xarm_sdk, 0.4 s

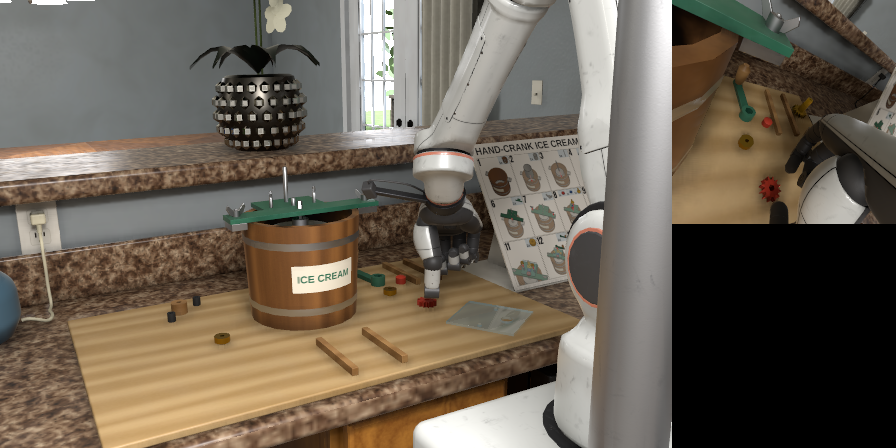R 568 -105 37, 0 1 -100, 79 -61 0, 25, tips 23 34 155, 24 99 156, 9 62 106, -14 57 94, -30 56 85. Base. Camera -346 516 430, 88 -42 -24, -44 -90 -3
arm.set_servo_cartesian([567.8, -105.3, 37.4, -179.9, -0.3, 52.1])
arm.set_gripper_position(159)
arm.move_thumb(23.0, 33.7, 154.9)
arm.move_index(23.6, 99.3, 156.3)
arm.move_middle(8.7, 61.7, 105.8)
arm.move_ring(-13.7, 57.1, 94.0)
arm.move_little(-30.4, 55.7, 84.9)
base.move(0.0, 0.0, 0.0)

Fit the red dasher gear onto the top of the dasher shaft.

arm.set_servo_cartesian([569.4, -105.0, 36.6, -180.1, -0.2, 51.9])
arm.set_gripper_position(156)
arm.move_thumb(23.0, 33.8, 154.9)
arm.move_index(23.2, 98.9, 156.5)
arm.move_middle(8.9, 61.7, 105.4)
arm.move_ring(-13.8, 56.7, 93.5)
arm.move_little(-29.6, 55.8, 84.2)
base.move(-0.1, 0.0, 0.0)
